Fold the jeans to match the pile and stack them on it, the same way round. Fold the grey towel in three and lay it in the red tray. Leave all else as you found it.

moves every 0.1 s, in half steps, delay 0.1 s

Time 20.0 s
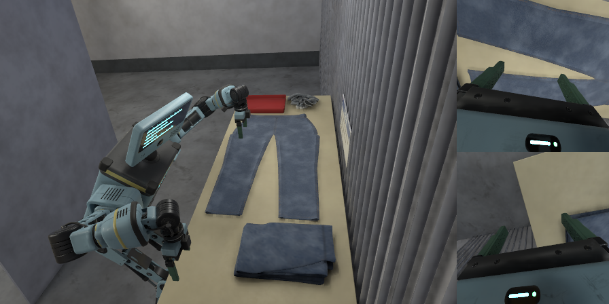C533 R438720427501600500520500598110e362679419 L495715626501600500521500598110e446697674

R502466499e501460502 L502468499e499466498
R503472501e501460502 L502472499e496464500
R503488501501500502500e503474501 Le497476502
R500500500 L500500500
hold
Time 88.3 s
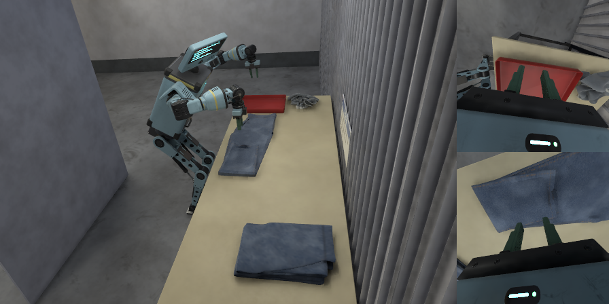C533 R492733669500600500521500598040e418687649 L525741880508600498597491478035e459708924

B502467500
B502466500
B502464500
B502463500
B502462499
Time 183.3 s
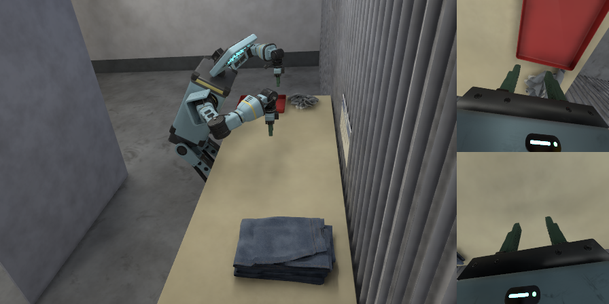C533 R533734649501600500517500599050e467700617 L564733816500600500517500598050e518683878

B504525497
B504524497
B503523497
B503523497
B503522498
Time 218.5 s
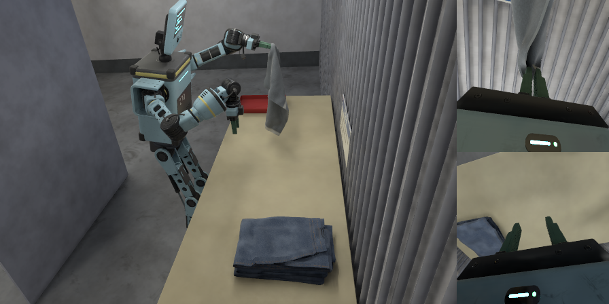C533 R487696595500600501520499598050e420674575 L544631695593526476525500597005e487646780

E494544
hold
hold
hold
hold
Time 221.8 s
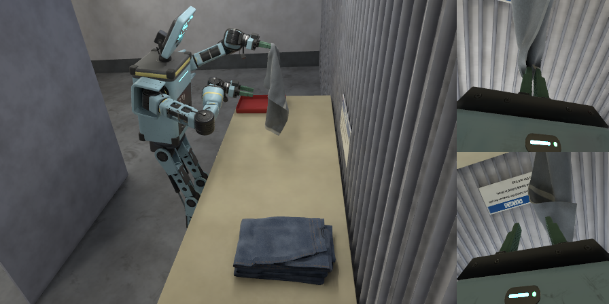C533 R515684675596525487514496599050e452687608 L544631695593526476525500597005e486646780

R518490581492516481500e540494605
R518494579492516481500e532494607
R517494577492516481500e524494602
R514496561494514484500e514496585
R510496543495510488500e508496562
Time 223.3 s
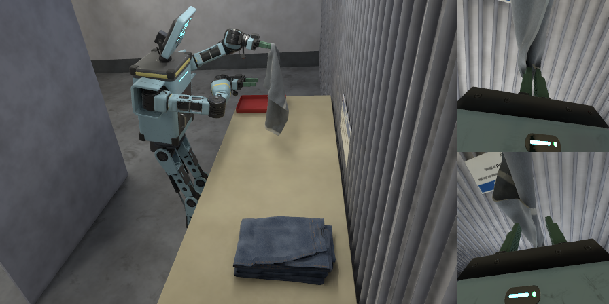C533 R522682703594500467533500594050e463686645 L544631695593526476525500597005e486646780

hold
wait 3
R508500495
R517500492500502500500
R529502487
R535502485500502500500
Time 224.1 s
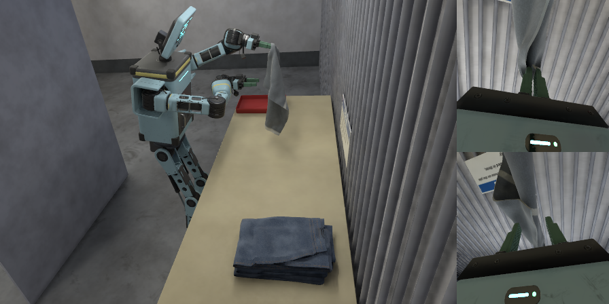C533 R525682702594500466534500594050e463686644 L544631695593526476525500597005e486646780

R538502482500504500500
R537502484500504500500
R537500484e502492496
R537500484500502500500e502490496
R529500485500504500500
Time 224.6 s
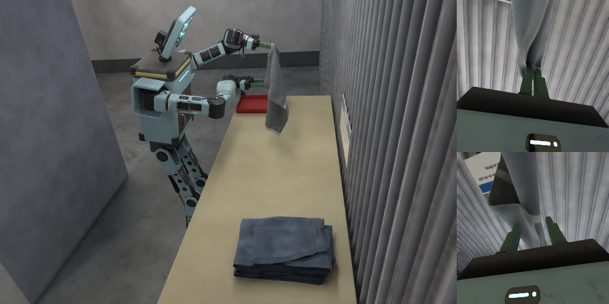C533 R534682697593500464536500593050e463685643 L544631695593526476525500597005e487646780

R519502490
R510502495
hold
hold
hold
R500500502500500500460
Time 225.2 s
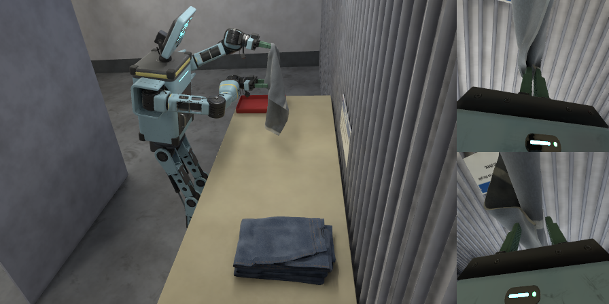C533 R539683695592500462538500592050e463685643 L544631695593526476525500597005e486646780

R500500502500500500460
R500500500500500500460
R500500500500500500490
R500500500500500500493
R500500500500500500493
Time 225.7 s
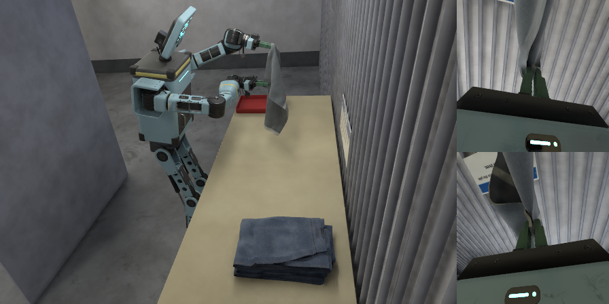C533 R539683695592500462538500592013e463685643 L544631695593526476525500597005e486646780

R500500500500500500491
R500500500500500500495
hold
hold
hold
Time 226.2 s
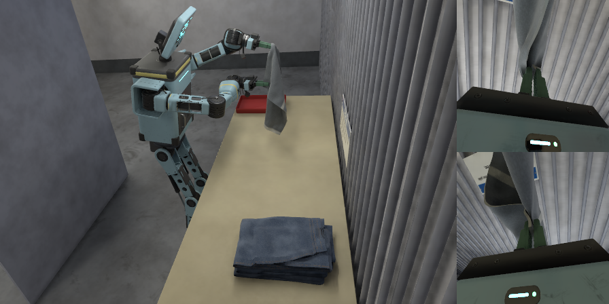C533 R539683695592500462538500592006e464685643 L544631695593526476525500597005e486646780

hold
hold
hold
hold
hold
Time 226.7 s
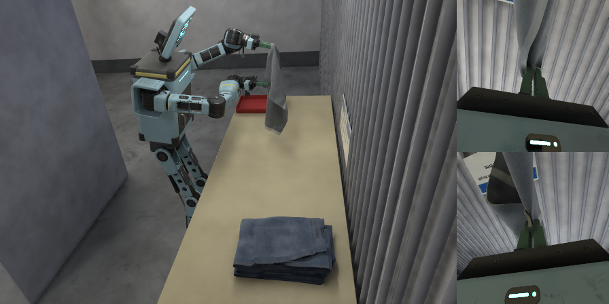C533 R539683695593500462538500593006e463685643 L544631695593526476525500597005e486646780

hold
hold
hold
hold
hold
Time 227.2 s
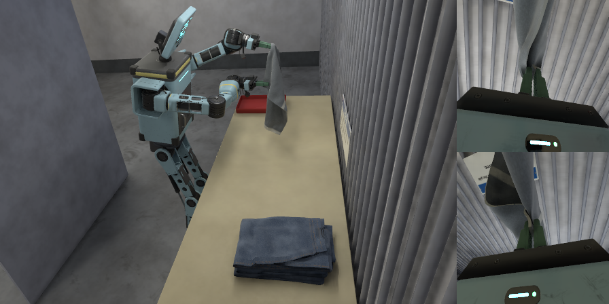C533 R539683695593500462538500593006e463685643 L544631695593526476525500597005e486646780

hold
hold
hold
hold
hold
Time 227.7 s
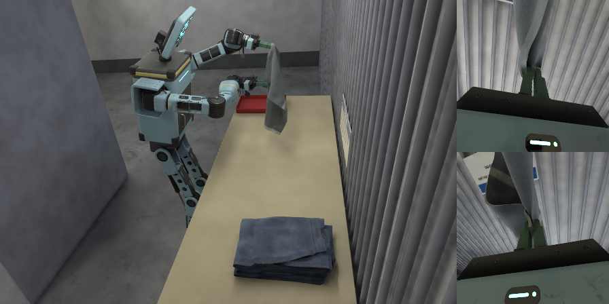C533 R539683695593500462538500593006e463685643 L544631695593526476525500597005e486646780

hold
hold
R497496492496498502500
R492494483492498503500
R489490471486496503500
R486488463482494506500
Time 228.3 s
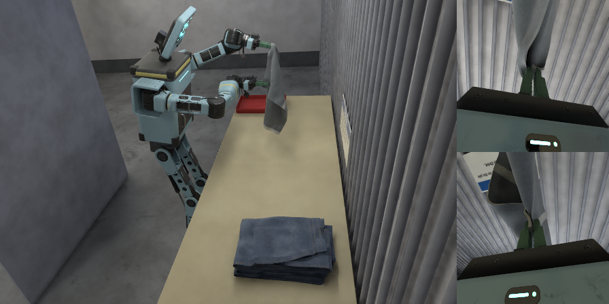C533 R537681691593499464536506593006e463684638 L544631695593526476525500597005e486646780

R486484459480494506500e495476446
R486484461480496506500e493474448
R486486463480496506500e491478451
R486486461480494506500e487478449
R486486461480494506500e485478449
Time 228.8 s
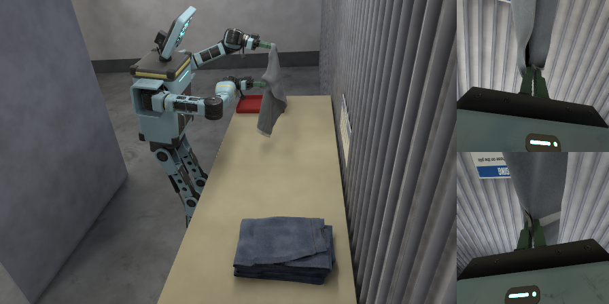C533 R533677681595499470530525592006e461678624 L544631696593526476525500597005e487646780

R486486461480494506500e483476451
R486490461480494506500
R486486463482494506500
R489488471484496506500
R492492479488498503500
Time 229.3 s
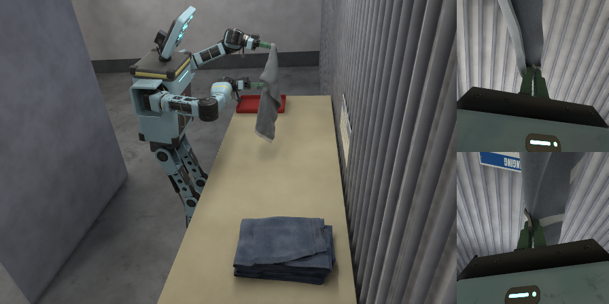C533 R530674671597500475523540589006e457673613 L544631695593526476525500597005e486646780

R497496488494498503500
hold
hold
hold
hold
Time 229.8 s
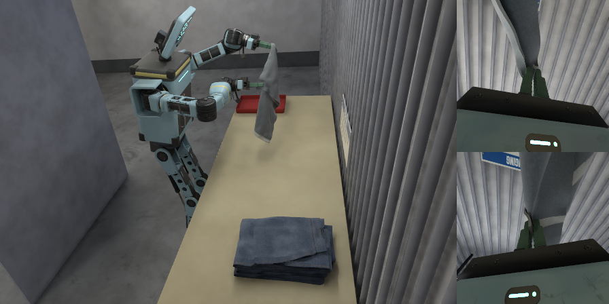C533 R529673669597501476522543588006e455672609 L544631695593526476525500597005e486646780

R500500500498500500500
hold
hold
hold
hold
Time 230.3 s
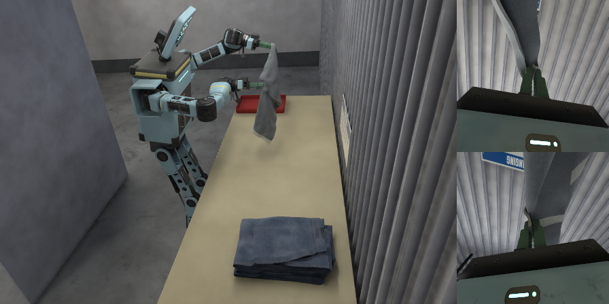C533 R529673669597500476522544587006e455672609 L544631695593526476525500597005e486646780

R503504510504502498500
R506508522510504497500
R510512537516504496500e520514542
R512514545520506494500e523518554
R515516547521508492500e522524560
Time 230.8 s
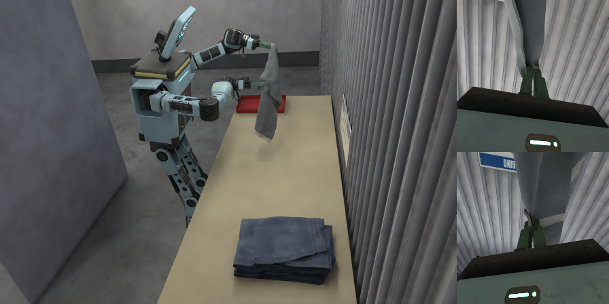C533 R531675675596500473526535590006e458674615 L544631695593526476525500597005e486646780

R515516547521508492500e518526561
R513514549523506492500e516526561
R513518549523506492500e512526563
R515516547523506492500e510524561
R514514545522506494500e506520562
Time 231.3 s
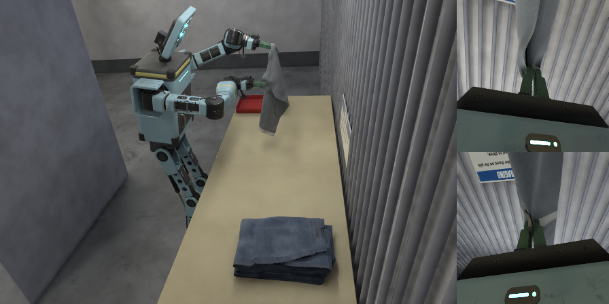C533 R535680688594499466534513593006e463681632 L544631695593526476525500597005e487646780

R510516537518506496500e503518550
R507508527514504495500
hold
R500502502
hold
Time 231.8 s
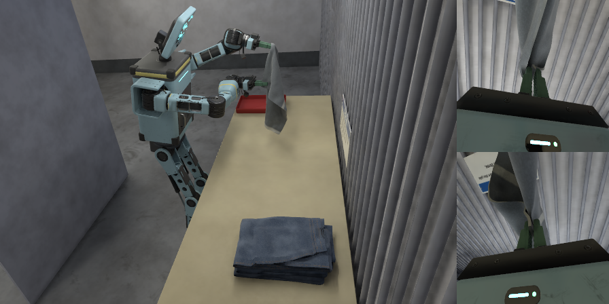C533 R537682696592499462538501592006e463685643 L544631696593526476525500597005e486646780

R500500500502500500500
hold
R500500500500500500530
hold
R500500500
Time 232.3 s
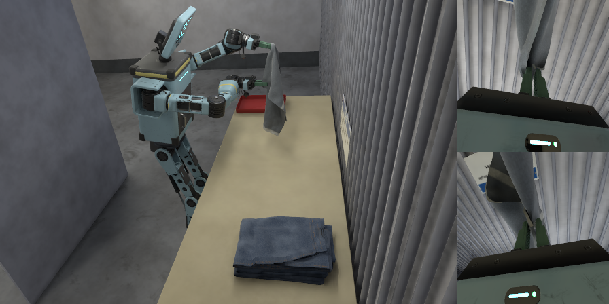C533 R537682695593500462538501593020e463685643 L544631695593526476525500597005e486646780

hold
hold
hold
hold
hold
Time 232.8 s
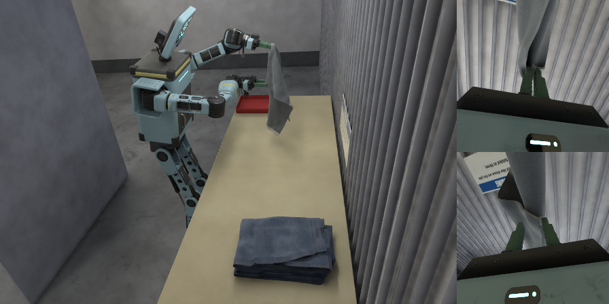C533 R537682695593500462538501593036e463685643 L544631695593526476525500597005e486646780

R496500500502500500500
R488500505
R484500506502500500500
hold
R496500500
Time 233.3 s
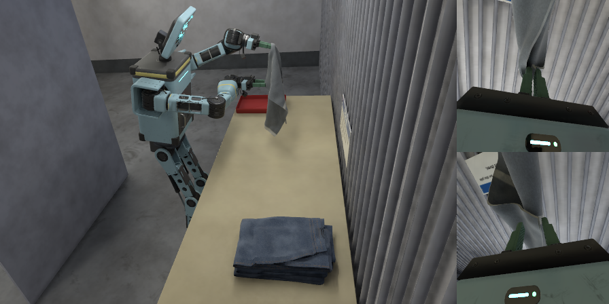C533 R535683696593500462538499593036e463685644 L544631695593526476525500597005e486646780

hold
hold
hold
hold
hold
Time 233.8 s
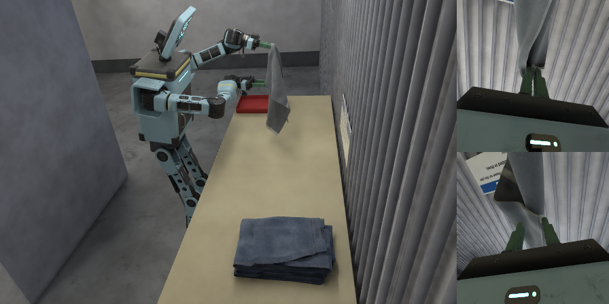C533 R535683696593500462538499593036e463685644 L544631695593526476525500597005e486646780

hold
hold
hold
hold
hold
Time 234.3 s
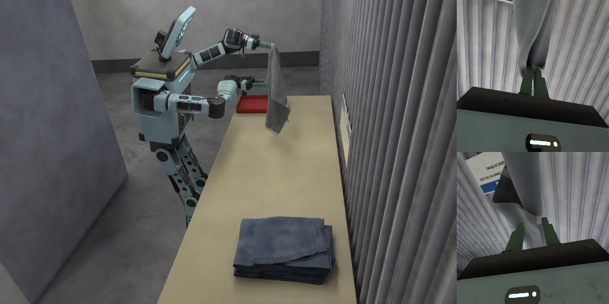C533 R535683696593500462538499593036e463685644 L544631695593526476525500597005e486646780

hold
hold
hold
hold
hold
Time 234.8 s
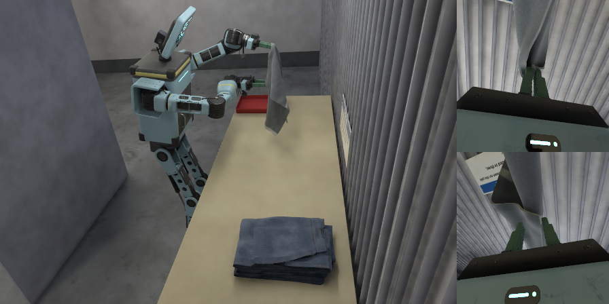C533 R535683696593500462538499593036e463685644 L544631695593526476525500597005e486646780

hold
hold
hold
hold
hold
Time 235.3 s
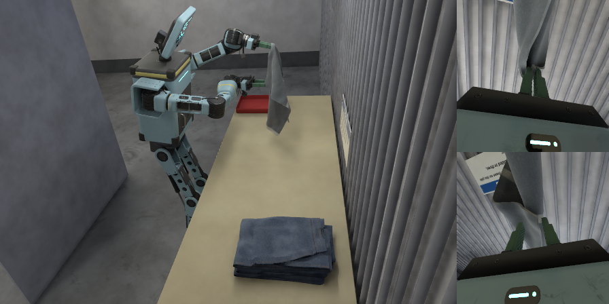C533 R535683696593500462538499593036e463685644 L544631695593526476525500597005e486646780

hold
hold
hold
hold
hold
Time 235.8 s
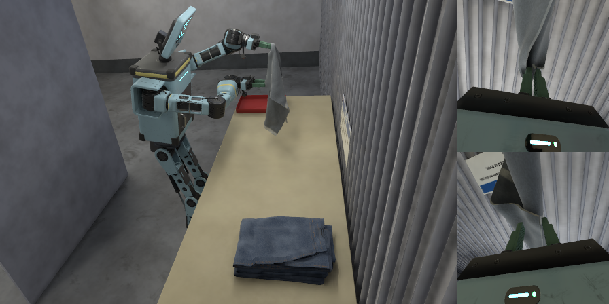C533 R535683696593500462538499593036e463685644 L544631695593526476525500597005e486646780

hold
hold
hold
hold
hold
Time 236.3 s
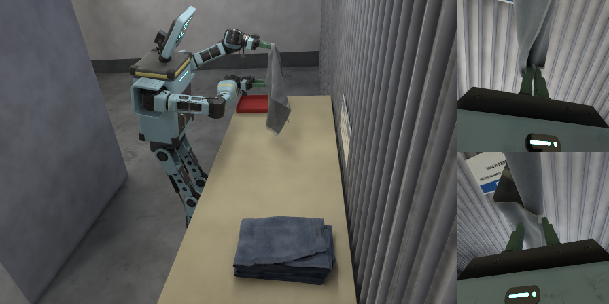C533 R535683696593500462538499593036e463685644 L544631695593526476525500597005e486646780

hold
hold
hold
hold
hold
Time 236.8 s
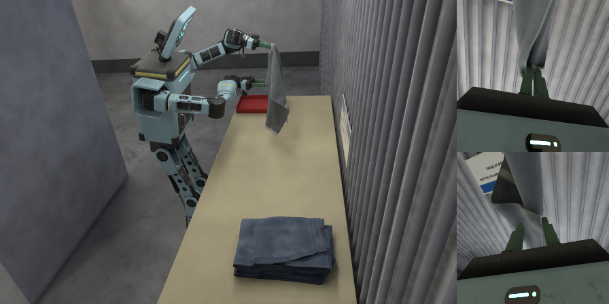C533 R535683696593500462538499593036e463685644 L544631695593526476525500597005e486646780

hold
hold
hold
hold
hold
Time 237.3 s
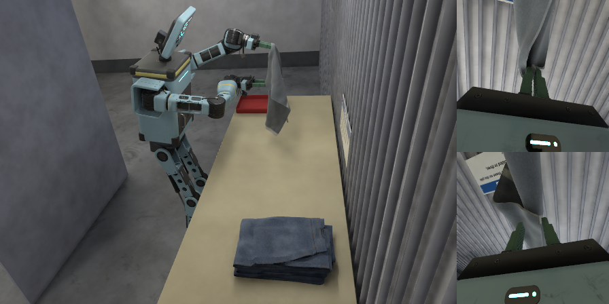C533 R535683696593500462538499593036e463685644 L544631695593526476525500597005e486646780

hold
hold
hold
hold
hold
hold
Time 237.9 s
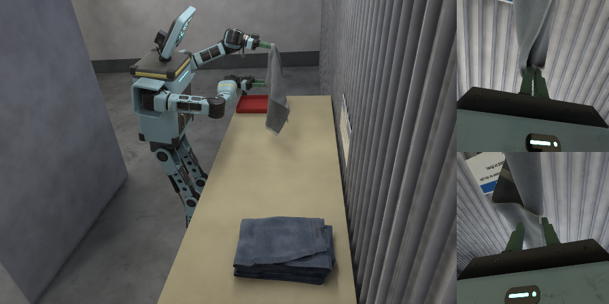C533 R535683696593500462538499593036e463685644 L544631695593526476525500597005e486646780

R502500502500500500480
R502502504
hold
R502502502
R504500500498500500500
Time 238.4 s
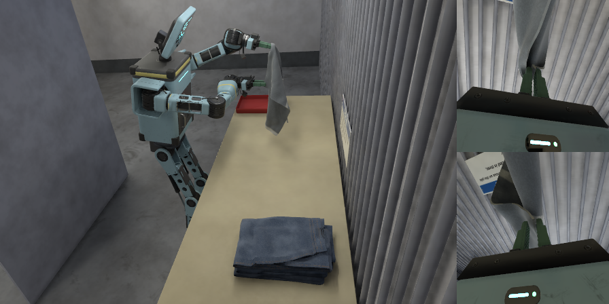C533 R535683697593500462538499593016e463685644 L544631695593526476525500597005e486646780

R506500497
R508500495
R508500495
R506500495
R506500495
